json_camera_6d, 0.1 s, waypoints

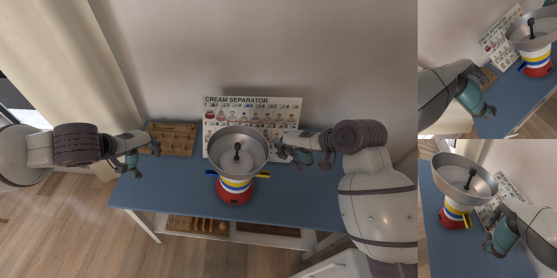R 277 77 693, 6 65 76, -56 -61 56, 4, tips 24 41 133, 27 76 135, 9 54 92. L -205 78 657, 4 64 77, -39 72 -58, 70, tips 21 -13 153, 34 -103 154, 9 -103 154. Base. Camera 810, -6 -65 -76
{"right": {"position": [0.277, 0.077, 0.693], "rotation": [-0.823, 0.462, -0.330, -0.565, -0.606, 0.560], "gripper": 0.004, "thumb": [0.024, 0.041, 0.133], "index": [0.027, 0.076, 0.135], "middle": [0.009, 0.054, 0.092]}, "left": {"position": [-0.205, 0.078, 0.657], "rotation": [0.921, 0.272, -0.279, -0.387, 0.718, -0.579], "gripper": 0.070, "thumb": [0.021, -0.013, 0.153], "index": [0.034, -0.103, 0.154], "middle": [0.009, -0.103, 0.154]}, "base": [0.000, 0.000, 0.000]}

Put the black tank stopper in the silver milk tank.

{"right": {"position": [0.276, 0.077, 0.693], "rotation": [-0.823, 0.463, -0.329, -0.565, -0.604, 0.562], "gripper": 0.003, "thumb": [0.024, 0.042, 0.133], "index": [0.027, 0.076, 0.135], "middle": [0.009, 0.054, 0.092]}, "left": {"position": [-0.233, 0.087, 0.663], "rotation": [0.941, 0.237, -0.240, -0.336, 0.727, -0.599], "gripper": 0.070, "thumb": [0.021, -0.013, 0.153], "index": [0.034, -0.103, 0.155], "middle": [0.009, -0.103, 0.154]}, "base": [0.000, 0.000, 0.000]}
